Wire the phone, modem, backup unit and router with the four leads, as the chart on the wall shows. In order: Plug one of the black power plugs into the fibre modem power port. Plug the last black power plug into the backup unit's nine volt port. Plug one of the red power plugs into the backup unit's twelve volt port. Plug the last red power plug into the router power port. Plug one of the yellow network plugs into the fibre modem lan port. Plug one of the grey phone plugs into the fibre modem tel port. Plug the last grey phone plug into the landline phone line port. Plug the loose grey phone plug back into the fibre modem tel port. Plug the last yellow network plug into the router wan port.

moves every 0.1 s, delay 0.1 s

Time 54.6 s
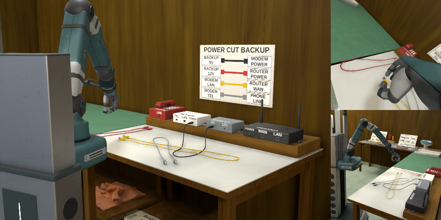C510 R428583681488599501525501597009t517530606i518564608m506543574e424475584

R441500506503470487500
R440500506504470487500
R440500506505470487500
R440500506505470487500
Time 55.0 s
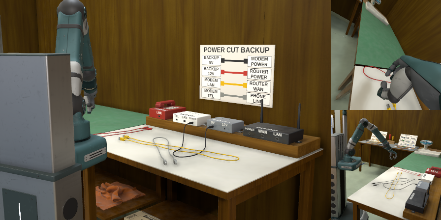C510 R405583684507600506481496598009t517530606i518564608m506543574e417476585

R440500505506471487500
R440500504507471487500
R447500503507475488500
R456501503506480491500
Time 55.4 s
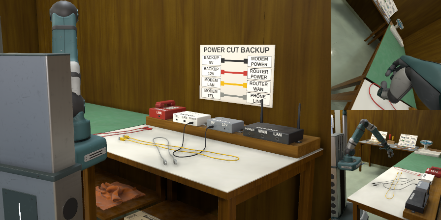C510 R384583686521596521443495582009t517530606i518564608m506543574e410478587

R467501502504485493500
R476500501503490495500
R486500500502495498500
R494500500
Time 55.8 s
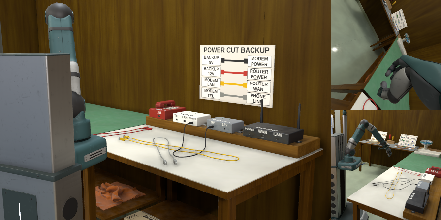C510 R374583687524593529430496572009t517530606i518564608m506543574e406479589

hold
R500500500500500500500
hold
B500500499
B496500490
B489500473
